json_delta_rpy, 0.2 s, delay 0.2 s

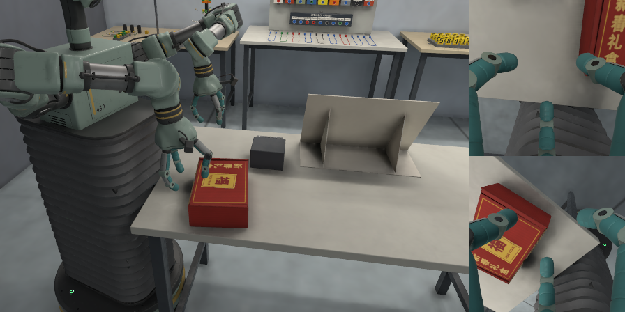R 517 -198 998, 16 8 -98, -90 -40 -18, 70, tips 0 -43 147, 38 22 146, -37 22 147. L 382 180 972, 16 7 -99, 80 -59 9, 69, tips 0 43 147, 37 -21 146, -37 -22 147. Base. Camera 929 -795 1469, -37 78 -50, 90 44 1

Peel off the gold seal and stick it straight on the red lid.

{"done": true}
